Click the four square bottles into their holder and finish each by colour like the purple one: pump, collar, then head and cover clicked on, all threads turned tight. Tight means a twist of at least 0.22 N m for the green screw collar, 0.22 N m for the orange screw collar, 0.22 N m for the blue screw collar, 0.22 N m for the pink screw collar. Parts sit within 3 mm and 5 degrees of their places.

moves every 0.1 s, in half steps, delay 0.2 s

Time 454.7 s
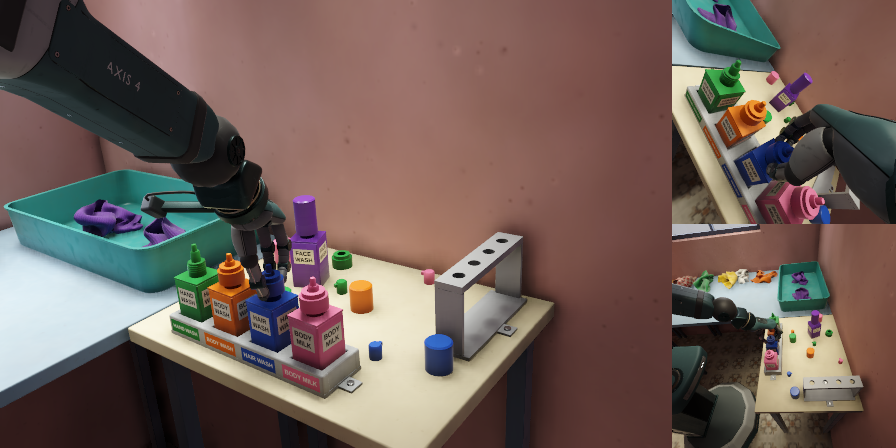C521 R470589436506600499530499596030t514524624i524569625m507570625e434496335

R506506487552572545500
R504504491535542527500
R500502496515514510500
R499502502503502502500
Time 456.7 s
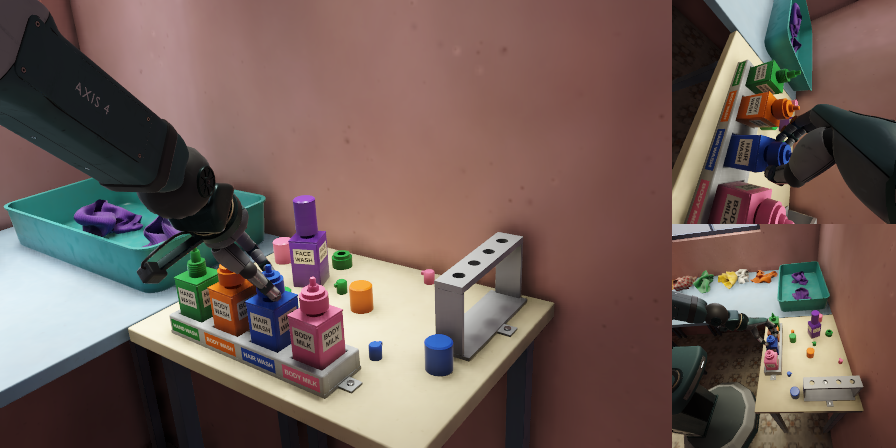C521 R470589436551584516470500595039t515520624i523574626m506574625e432495330

R500500500t500505500i500494500m500495500
R500500500499502502500
R500500500498504506500t500505500i500493500m500495500
R502498501496512514500t500501500i500498500m500499500
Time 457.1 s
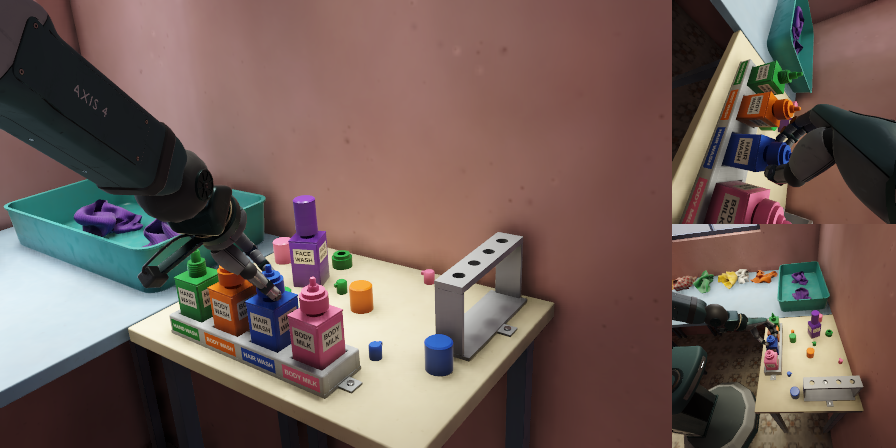C521 R470589436552584516470500595034t515522624i523571626m506571626e432495330

R505498503495526526500t500506499i500496499m500497499
R508498505494548546500t501512497i500495498m500495498
R511498505497570560500t502514497i499493498m500494498
R512498503506582564500
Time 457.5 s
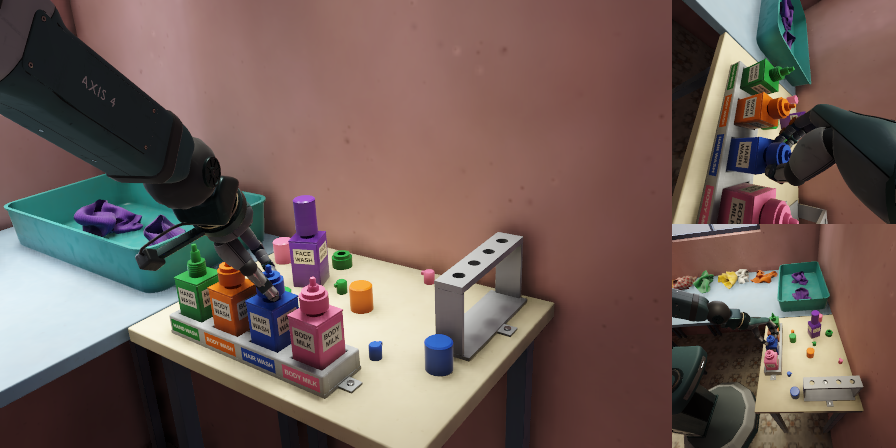C521 R470589436540591507484499599031t514522625i524569626m506569625e432495331

R511498498515588562500t502514497i499493498m500493498
R510502495524588558500
R508504491535586553500
R506504487547580549500
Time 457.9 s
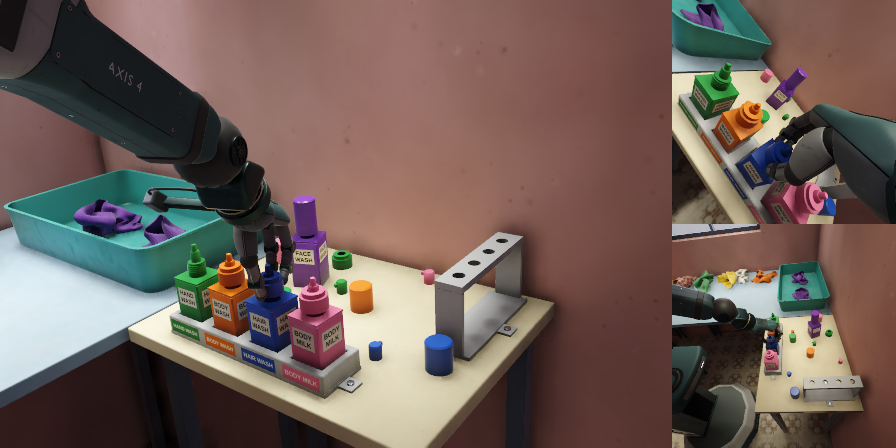C521 R470589436495600503545500589029t514524624i524568625m507569625e434496335

R503506488553572546500
R503506492536544528500
Rt504514497
R500502500502502501500
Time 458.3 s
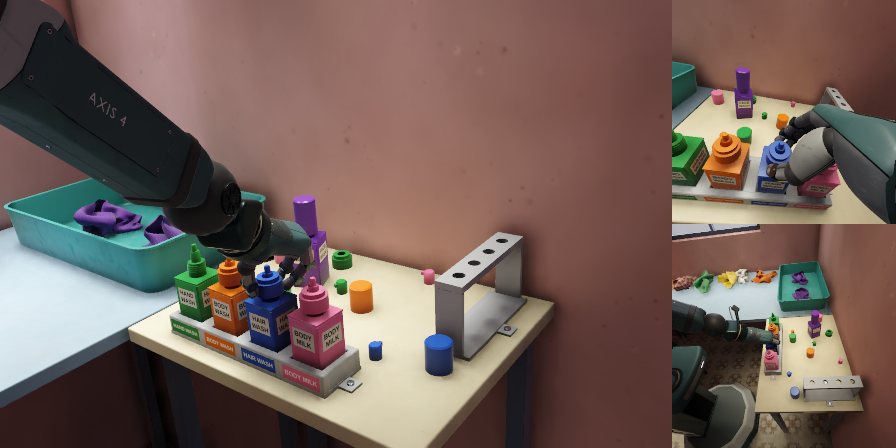C521 R471589435473585545586500551030t514523624i524568625m507569624e432495330

hold
Rt503511498i499495499m500496499
R497500501497496498500t501504500i500498500m500498500
R498500503490488493500t500499500i500501500m500501500
